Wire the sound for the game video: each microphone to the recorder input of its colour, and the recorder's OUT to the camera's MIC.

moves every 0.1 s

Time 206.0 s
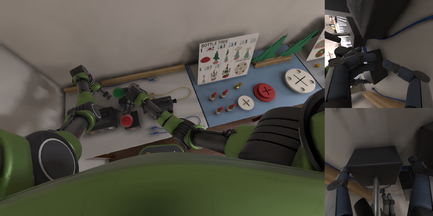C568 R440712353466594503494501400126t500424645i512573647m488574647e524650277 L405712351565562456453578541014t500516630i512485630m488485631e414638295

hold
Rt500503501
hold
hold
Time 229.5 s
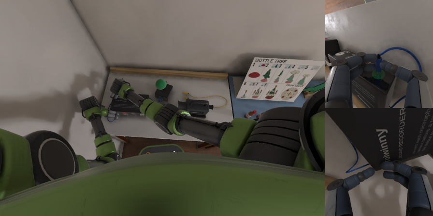C568 R414709360450587500473484405013t500483630i512512629m488515631e502636293 L417719321555584497417555513005t500510626i512488630m488489630e440657245

Rt500502500 L500500515
R499512497i500517511 L500500516
Ri500518511 L500501514
Rt500502500i500518511
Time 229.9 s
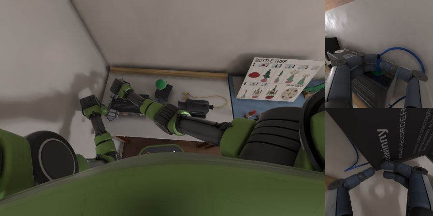C568 R414709360450587500473484405013t500483630i512513629m488515631e502636292 L417719323555584497417555512005t500510626i512488630m488489630e439657246

Ri500518511
Rt500502499i500519511
Ri500520511
hold
Ri500521511
R499511497t500502499 L500501508
R499510498 L500501506
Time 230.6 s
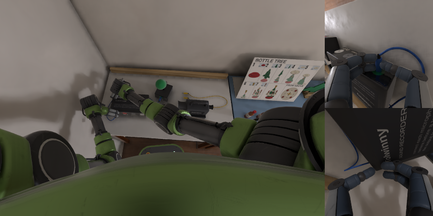C568 R414709360450587500473484405013t500484630i512513629m488515631e502636292 L417719323555584497417555512005t500510626i512488630m488489630e439657246

R500508498i500522511 L500501504
R500507499t500502499 L499501501
hold
R500507498t500499500i500521511 L499501501
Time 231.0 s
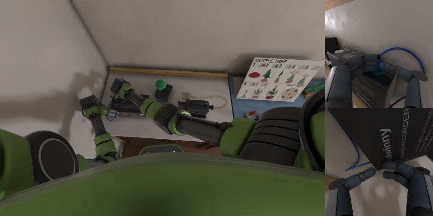C568 R414709360450587500473484405012t500486629i512516630m488515631e503636292 L417719322555584497417555513005t500510626i512488630m488489630e440657245

hold
Ri500519510
Ri500518510
hold
Ri500517510
hold
R499507496 Lt500487491i500513492m500513492
R499505497 Lt500495498i500505498m500505498
R500504497i500516510 Lt500501500i500499500m500499500
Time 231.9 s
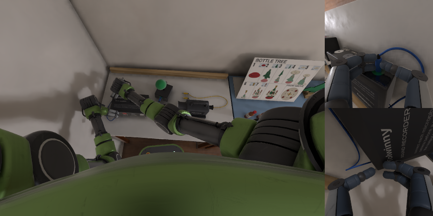C568 R415708360450587500473484405014t500484629i512517631m488515631e503636292 L416719322555584497417554513006t500511626i512487631m488488631e440657245

R500502498 Lt500502500i500499500m500499500
R501500498 L500501501t500503500i500498500m500498500
R501500499i500515508 Lt500504500i500497499m500497499
R501499499i500513506 L500499500501500500500t500510502i500493499m500492499
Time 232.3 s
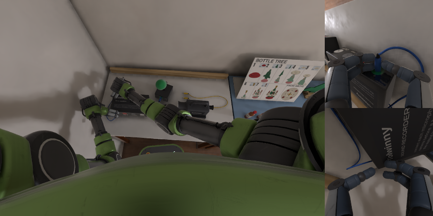C568 R415707360450587499473484405016t500484629i512520635m488515631e504636291 L417719322555584497417555513014t500515626i512483630m488484631e440657244

R501493498i500511504 L496494498t500507502i500493499m500492499
R501485497i500508503 L492487495t500505502i500495500m500495500
R503477498i500504501 L489481494500500501500t500502502i500499501m500499501
R507472499498501501500i500490494 L489476494501499502500
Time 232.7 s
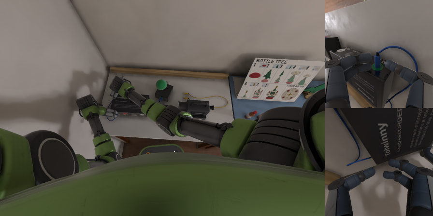C568 R416703360450587500473484405020t500484629i512528638m488515631e506638289 L414715321554584498417554513026t500521629i512478631m488478631e441657244

R519468498494501502500i500488493 L492470500505499506500t500501501m500501500
R531465494491501504500i500490494 L497464508508498510500
R541464485493501505500i500495497 L502460519512499513500
R546463475496500505500 L507459528514500513500
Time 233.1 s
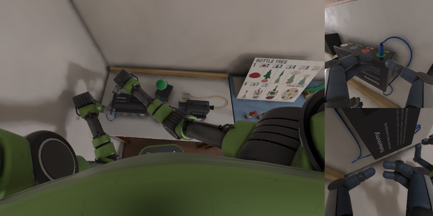C568 R425692357446584494472476407014t500484629i512516631m488515631e513643287 L413704324545589507411543516026t500522629i512479631m488479631e442657241

R546465464501500504500 L510459534513501510500
R544468456505500504500 L513459537512502505500
R537470450507500502500 L518460539508505500500
R530470446506500499500 L523461540505507496500
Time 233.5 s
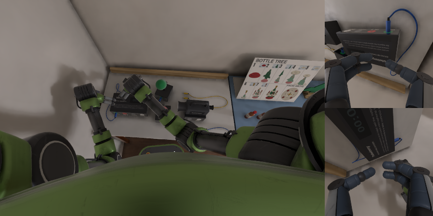C568 R438681344443582499473480406014t500484629i512516631m488515631e527652275 L417691337540590516410536524026t500522629i512479631m488479630e440657244

R519469445504499496500 L530464539502509493500
R510470449503499495500 L535467535500511492500
R502474457501499495500 L533473528499510492500
R498479467500499495500 L528479520498508494500
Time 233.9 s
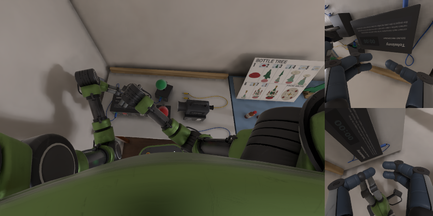C568 R442673329447585501473484405014t500484629i512516631m488515631e532655266 L426681347548587512415542533026t500522629i512479631m488479630e436656257

R498486479 L518487512499505496500
hold
L504497501500501499500
hold
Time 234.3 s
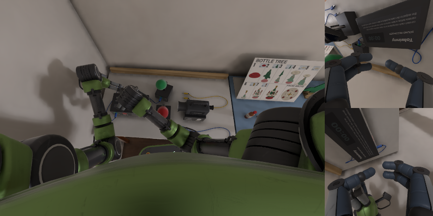C568 R441670324450586500473484405014t500484629i512516631m488515631e531654266 L430678350551585509418545536026t500522629i512479631m488479630e436655261

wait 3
L501499499
L502498498
hold
L502499498
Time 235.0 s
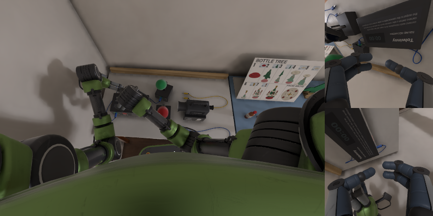C568 R441670324450586500473484405014t500484629i512516631m488515631e531654266 L431678350551585509418545536026t500522629i512479631m488479630e436655261

hold
hold
hold
B493501500
B480503500
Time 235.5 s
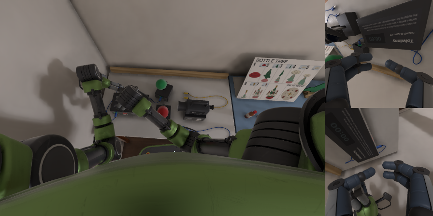C568 R441670323450586500473484405014t500484629i512516631m488515631e531654265 L431679349551585509418545536026t500522629i512479631m488479630e436655260

B464505499
B453507499
B445508499
B443508499
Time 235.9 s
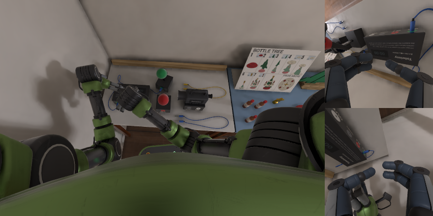C568 R441669324450586500473484405014t500484629i512516631m488515631e532654269 L431678349551585509418545536026t500522629i512479631m488479630e436656264

B447507498
B455506499
B467505499
B482503500
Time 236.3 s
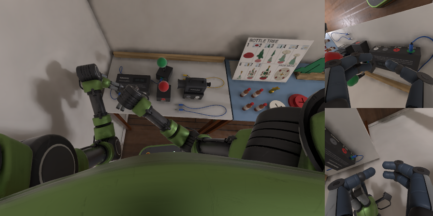C568 R441669326450586500473485405014t500484629i512516631m488515631e531654269 L431678351551585510418545536026t500522629i512479631m488479630e436655264

hold
hold
hold
hold
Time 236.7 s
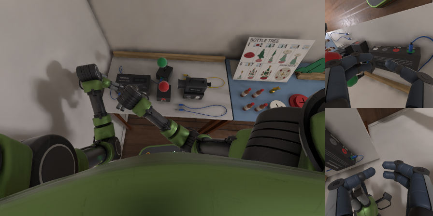C568 R441670324450586500473484405014t500484629i512516631m488515631e531654264 L431679350551585509418545536026t500522629i512479631m488479630e436655260

hold
hold
hold
hold
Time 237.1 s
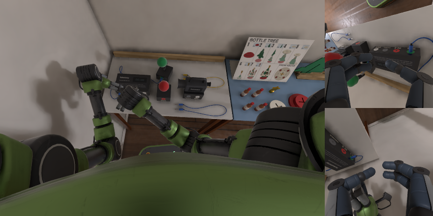C568 R441670325450586500473484405014t500484629i512516631m488515631e531654266 L431678350551585509418545536026t500522629i512479631m488479630e436655262

hold
hold
hold
hold
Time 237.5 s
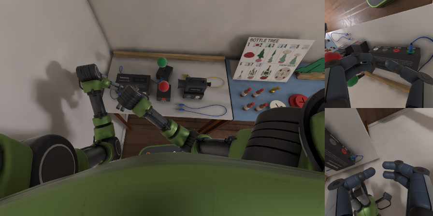C568 R441670324450586500473484405014t500484629i512516631m488515631e531654265 L431678350551585509418545536026t500522629i512479631m488479630e436655261

hold
R501504499e500504501 L501504499e500504501
R501512500e500513501 L501512500e500513501
R501522500e500521500 L501521500e500521501
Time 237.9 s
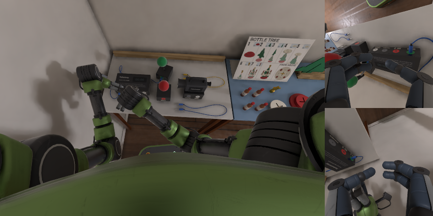C568 R441670325450586500473484405014t500484629i512516631m488515631e531654266 L431678350551585509418545536026t500522629i512479631m488479630e436655261

R501527499e500526500 L501527499e500526500
R501527499e500527500 L501526499e500527501
R501521499e499524501 L501521499e500524501
R501512499 L501512499
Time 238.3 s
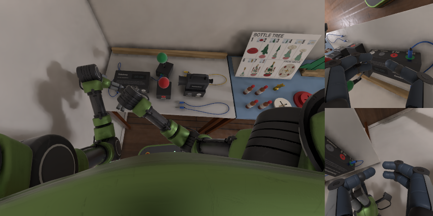C568 R441670324450586500473484405014t500484629i512516631m488515631e531654266 L431679350551585509418545536026t500522629i512479631m488479630e436655261

hold
hold
hold
R512505500502499499500t500495500i500504500m500505500
R526511502504497497500t500494500i500505500m500506500
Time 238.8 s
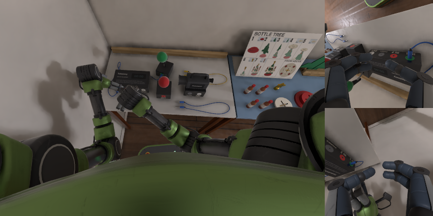C568 R442670325450587500473485405016t500483629i512516631m488516631e532654265 L431678350551585509418545536026t500522629i512479631m488479630e436655261

R543517504506495495500
R555522505508494493500m500502500
R563525505508494491500
R567527506508493490500
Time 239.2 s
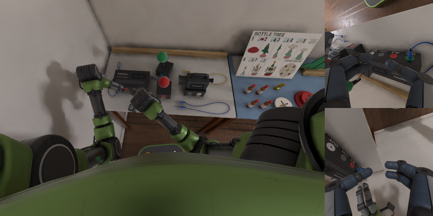C568 R457677326456590504478493403025t500478629i512520631m488520631e543657259 L431678350551585509418545536026t500522629i512479631m488479630e436655261

R568527506508493489500
R568527506507493489500
R568527505506494488500
R569526505504495488500
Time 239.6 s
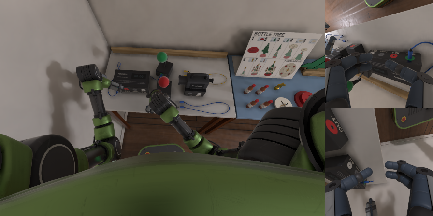C568 R477684329465593508485502401025t500478629i512520631m488520631e555657249 L431678350551585509418545536026t500522629i512479631m488479630e436655261

R569526506503495487500
R568525507501496487500
R568525509500496486500
R568525509499497486500
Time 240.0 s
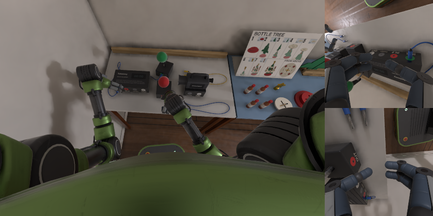C568 R499693331478597509491507401025t500478629i512520631m488520631e560655239 L431678350551585509418545536026t500522629i512479631m488479630e436655261

R567525509498497486500
R564523508497497486500
R555520507497497488500
R543515505497498490500
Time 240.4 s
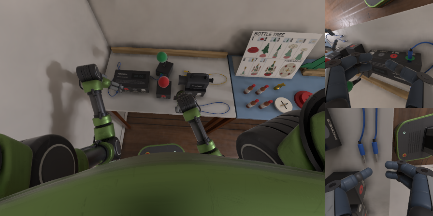C568 R523702335494600505496504400025t500478629i512520631m488520631e558655234 L431678350551585509418545536026t500522629i512479631m488479630e436655261

R527509503
R514504501
hold
hold
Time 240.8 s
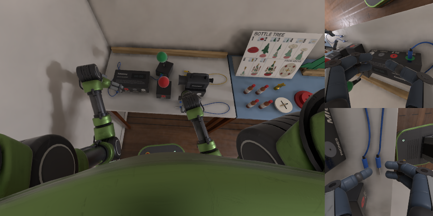C568 R530704336499600503497503400025t500478629i512520631m488520631e556655234 L431678350551585509418545536026t500522629i512479631m488479630e436655261

hold
hold
R500507500500499499500
R500514501
R500519501500498500500
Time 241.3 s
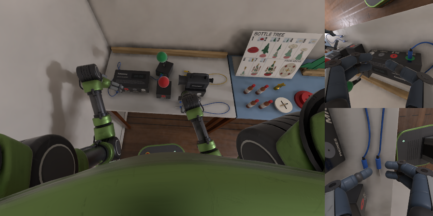C568 R530706336500600503498503400025t500478629i512520631m488520631e556655234 L431678350551585509418545536026t500522629i512479631m488479630e436655261

R501520501
R501519500
R501516500
R500513500
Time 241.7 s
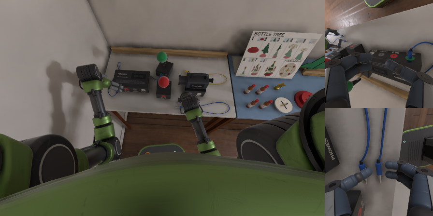C568 R531713336500600503499503400025t500478629i512520631m488520631e556655234 L431678350551585509418545536026t500522629i512479631m488479630e436655261

R500511499
R500509499
R500507499
hold
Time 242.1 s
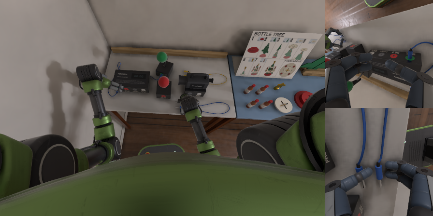C568 R531716336500600503499503400025t500478629i512520631m488520631e556655235 L431678350551585509418545536026t500522629i512479631m488479630e436655261

hold
hold
Rt500504500i500495500m500495500
hold
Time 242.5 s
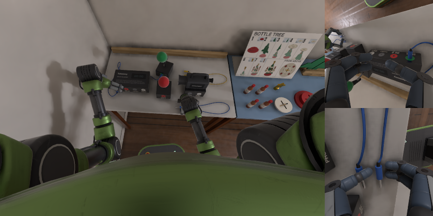C568 R531716337500600503499503400024t500479629i512520630m488520630e556655235 L431678350551585509418545536026t500522629i512479631m488479630e436655261

Rt500504500i500495500m500495500
Rt500504501i500495500m500495500
Rt500504501m500496500
Rt500504501i500496501m500496501
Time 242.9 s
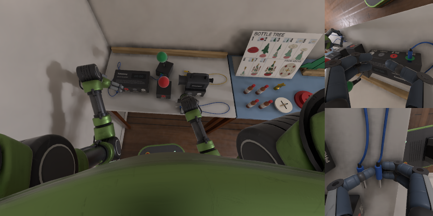C568 R530716337500600503499503400012t500484629i512514630m488513630e556655235 L431678350551585509418545536026t500522629i512479631m488479630e436655261

Rt500499501i500495501m500495501
Rt500501499i500499499m500499499
Rt500504498i500498498m500498498
Rt500507496i500497497m500497497
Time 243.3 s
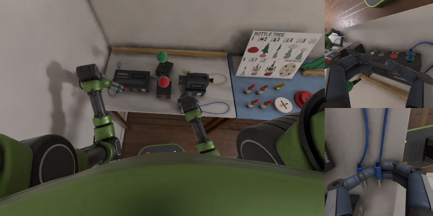C568 R530716337500600503499503400010t500484629i512512630m488512630e556655235 L431678350551585509418545536026t500522629i512479631m488479630e436655261

R501500498
R501496498
R501492498 L500499499
R500488499t500505498
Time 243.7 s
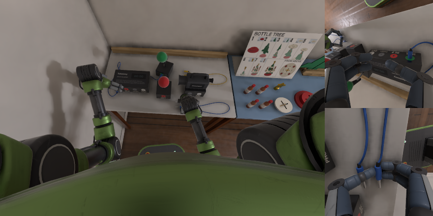C568 R531715336500600503499503400009t500486628i512512630m488511630e556655234 L431678350551585509418545536026t500522629i512479631m488479630e436655261

R500486499
R500485500
R500486500
R500488499
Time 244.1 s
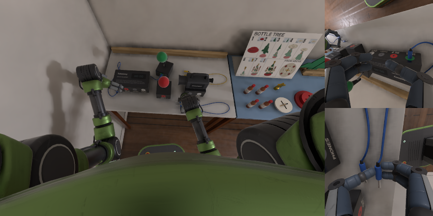C568 R531711336500600503499503400009t500486628i512512630m488512630e556655234 L431678350551585509418545536026t500522629i512479631m488479630e436655261

R500492499
hold
R500498499
hold
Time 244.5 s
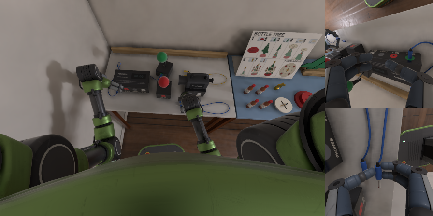C568 R530709336500600503499503400009t500486628i512512630m488512630e556655234 L431678350551585509418545536026t500522629i512479631m488479630e436655261

hold
R492499498499503502500t500509495i500493497m500494497 L500500503502501501500t500495500i500505500m500505500
R484500497498507506500t500511494i500491496m500491496 L501501508503501502500
R473500494496512509500 L501503514505502503500t500495500i500505500m500505500
R466501493495515512500t500511493 L501504518507502504500t500498499i500502499m500501499
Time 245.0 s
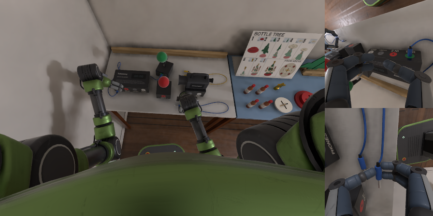C568 R526709335495600501493501400008t500487628i512512630m488511630e556655236 L431679353550586511418543538017t500517629i512483631m488483630e436655262

R460501492494517513500i500491495 L501504520508503505500t500494497i500505498m500505498
R458501492493518514500m500491495 L502504521508503505500t500499500i500501500m500501500
R456501492493519514500 L502504522508503505500t500501501
R455500494493519514500 L502505522508503505500
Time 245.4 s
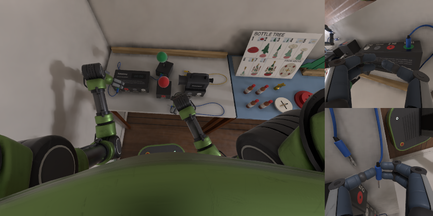C568 R512710333480598496474491404007t500487628i512512630m488511630e557656240 L431680360546587517417535544012t500515629i512486630m488485630e436655263

R454500496493520514500 L501505523508503504500
R453500497493520513500 L501505523508503504500
R452500499493520513500 L502505523508504504500
R451500500492520512500 L502505523507504503500
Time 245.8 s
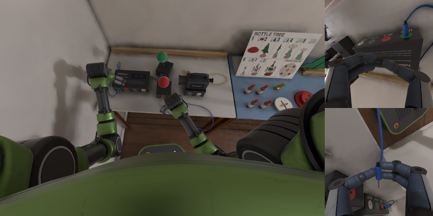C568 R499710332466594495457480412007t500487628i512512630m488511630e555657246 L431682367543588522418528549014t500516629i512485631m488485630e436655265

R449500502492520512500 L502505523507504502500
R449500503491521511500 L502504524507504501500
R449499505491521510500 L503504524507504501500
R449499507490521510500 L503505524506504500500
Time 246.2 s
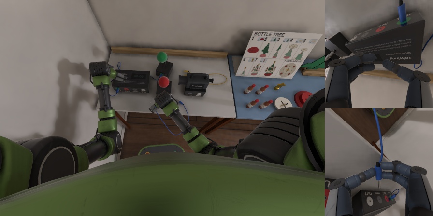C568 R480710333452588496440464428007t500487628i512512630m488511630e549657254 L432684376542587527420522556014t500516629i512485631m488485630e436654268

R450498508490520509500 L503506523505504500500
R451498509489520509500 L503505523505504499500
R452497510488520508500 L503505522505504498500
R453497510488520507500 L503505522504504497500
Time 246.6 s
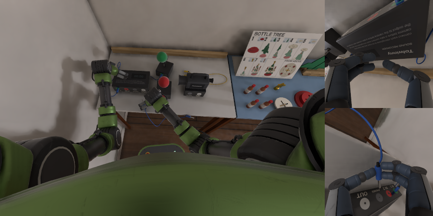C568 R465710335444583498431452446007t500487628i512512630m488511630e541656264 L433686382544585529422520560014t500516629i512485631m488485630e435652273

R454497511487520507500 L503505521504504496500
R455497511487519506500 L503506521504504496500
R454497512487520506500 L503506521504504495500
R453496512487520505500 L503506521503504495500
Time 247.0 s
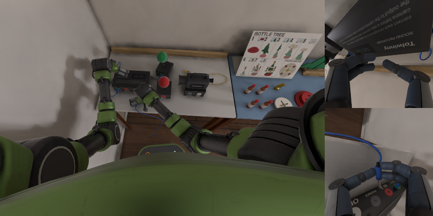C568 R448709340437578500425439473007t500487628i512512630m488511630e531653273 L434688391550581530427520565014t500516629i512485631m488485630e434651278

R454496513488520504500t500510495i500490495 L503507521503504495500
R458495514489518503500 L503509519503503495500
R468496516491514502500 L503513514502502496500
R479497517494510501500 L503517509
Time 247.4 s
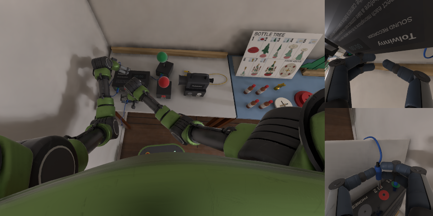C568 R434708345435575504424435497007t500486628i512511630m488511630e520647282 L435691397555578530431523568014t500516629i512485631m488485630e433648283

R490497516 L502519504501501499500
R497498513 L502518501
R500498508 L501513499
hold
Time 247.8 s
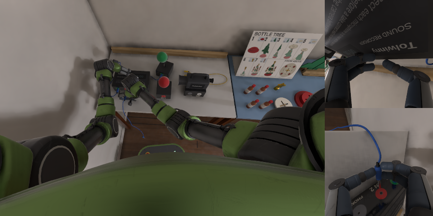C568 R431707349435575505425434502007t500486628i512511630m488511630e516644287 L435697399557577531431523569014t500516629i512485630m488485630e432648284

R501499501
hold
Lt500501501
Li500501501
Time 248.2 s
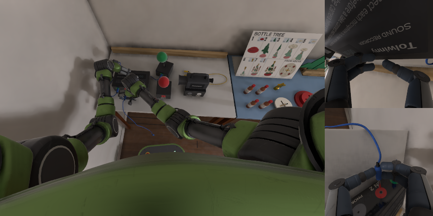C568 R431707350434575505425434502007t500486628i512511630m488511630e515644288 L435697399556577531431523569014t500515629i512484630m488485630e432647285

hold
Lt500502502
hold
hold
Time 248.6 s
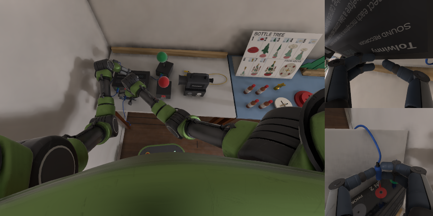C568 R431707350434575505425434502007t500486628i512511630m488511630e515644288 L435697399556577531431523569014t500515629i512484630m488485630e432647285

hold
Li500502501
Lt500503502
hold
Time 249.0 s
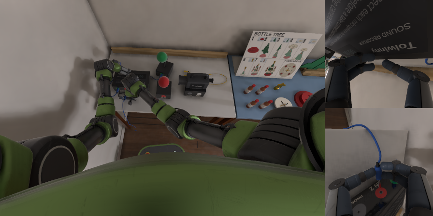C568 R431707350434575505425434502007t500486628i512511630m488511630e515644288 L435697399556577531431523569014t500515629i512484630m488485630e432647285

hold
hold
Lt500503502
Li500502501
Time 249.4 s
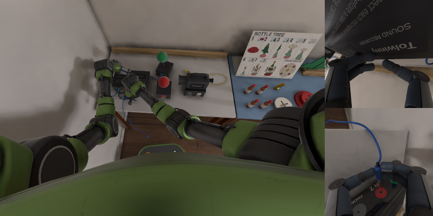C568 R431707350434575505425434502007t500486628i512511630m488511630e515644288 L435697399556577531431523569014t500515629i512485631m488485630e432647285

hold
hold
Lt500504502
hold
